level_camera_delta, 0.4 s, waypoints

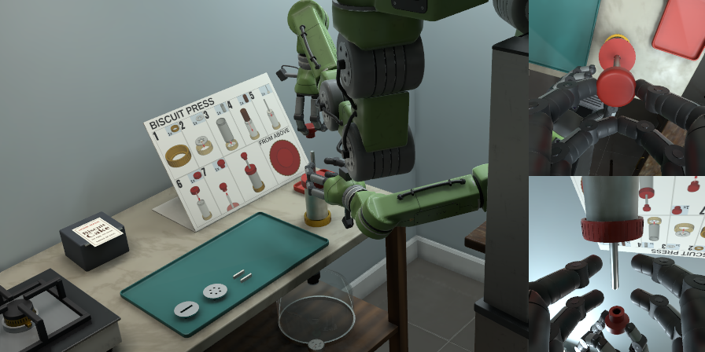R 51 789 1564, -41 0 91, -91 0 -41, 25, tips 18 -20 147, 18 21 147, -18 21 147, -18 -21 146. L 51 690 1598, 0 100 -1, 50 0 87, 27, tips 18 20 146, 18 -23 147, -18 -4 140, -18 6 141. Base. Camera 947, -5 45 89, 99 10 0

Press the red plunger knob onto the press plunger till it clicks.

R485507535500500500483t500507498i500491498m500492498r500508498 L499534501500500500485t500469485i500545475m500523485r500477486 B500500500
